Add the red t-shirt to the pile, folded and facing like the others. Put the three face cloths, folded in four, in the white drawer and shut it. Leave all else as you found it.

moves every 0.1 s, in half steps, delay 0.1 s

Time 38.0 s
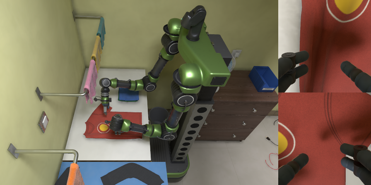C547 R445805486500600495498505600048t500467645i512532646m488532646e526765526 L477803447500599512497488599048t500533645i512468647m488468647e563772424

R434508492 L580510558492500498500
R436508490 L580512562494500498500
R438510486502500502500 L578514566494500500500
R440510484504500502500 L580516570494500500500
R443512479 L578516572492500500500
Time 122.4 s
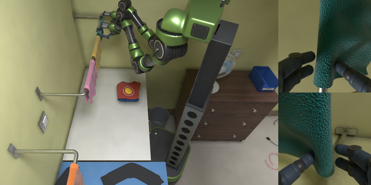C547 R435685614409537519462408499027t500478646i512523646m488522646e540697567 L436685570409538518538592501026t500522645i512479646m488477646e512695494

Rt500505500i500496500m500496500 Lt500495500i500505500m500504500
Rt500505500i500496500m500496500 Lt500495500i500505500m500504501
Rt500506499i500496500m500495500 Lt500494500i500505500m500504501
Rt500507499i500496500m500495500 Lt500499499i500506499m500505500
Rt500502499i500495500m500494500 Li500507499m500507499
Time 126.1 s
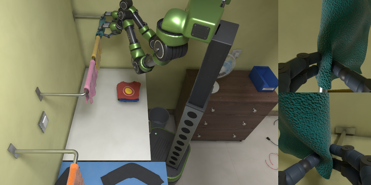C547 R437684614409537519462408499009t500487644i512514647m488511646e541698567 L438684569409537519538592501009t500514644i512490646m488486647e513695494

R496502498501500497500t500505498m500494498 L496502498t500494498i500506498m500508497
R496502498i500491497m500494498
R498502497 L498502497
R499500496 L499500496
R499500496500500500500
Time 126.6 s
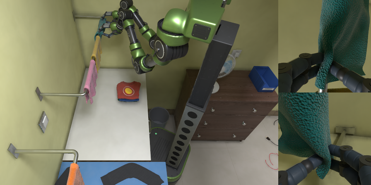C547 R438684614409538519461408499005t500489643i512512647m488509645e541698567 L439684569409537518538592501005t500512643i512491645m488488646e513695494

R501500494 L499500496
Rt500505498 L501500494m500508498
R504500495 L502500496
L502500496i500506498
R504500495 L502500496t500496499m500508497
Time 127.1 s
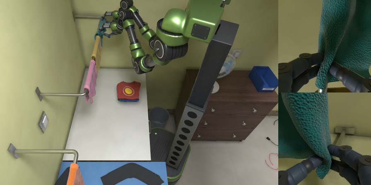C547 R438684614409537519462408499004t500489643i512511646m488509645e541698567 L439684569409537518538592501004t500511643i512492645m488488646e513695494

L502498496
R504498495i500492497 L504498495
Lt500495499i500506498
R504498495 L505498497m500508497
Lt500495498
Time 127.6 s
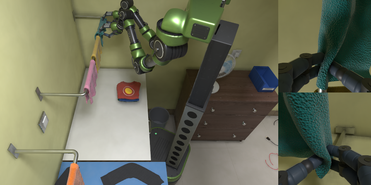C547 R439684614409538519461408499003t500489643i512510646m488509645e541698567 L440684569409538518538592501003t500510643i512492646m488489646e514696494

R504498495 L505498497i500507497m500508497
R505496497 L504498495t500495498
L504498495
R505496497 L504496495
hold
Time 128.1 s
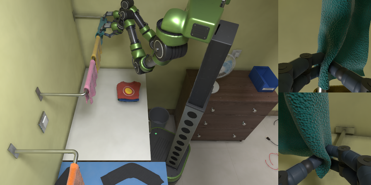C547 R439683614409538519461408499003t500489643i512509646m488509645e542699567 L441683569409538518538592501002t500510643i512492646m488491646e514696494

R504496495 L504496495
R504496495
R506496494 L505498497
L505498497
R507496496 L507496496
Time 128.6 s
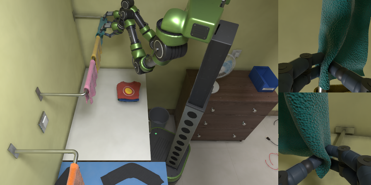C547 R440683613409538519461408499003t500489643i512509646m488509645e542699567 L441683569409538518538592501001t500510643i512492646m488491646e514696494

hold
R505496497m500494498 L506496494
R505496497
R507496496 L507496496
R507496496 L507496496
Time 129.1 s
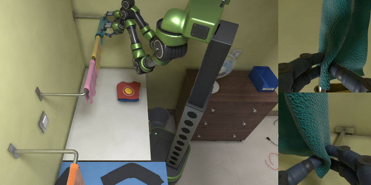C547 R441683613409538519461408499003t500489643i512509646m488509646e542699567 L442683568409538518538592501001t500510643i512492646m488491646e515696494

R507496496 L507496496
R507496496 L507496496
R507496496 L507496496
R506496494 L507496496
hold
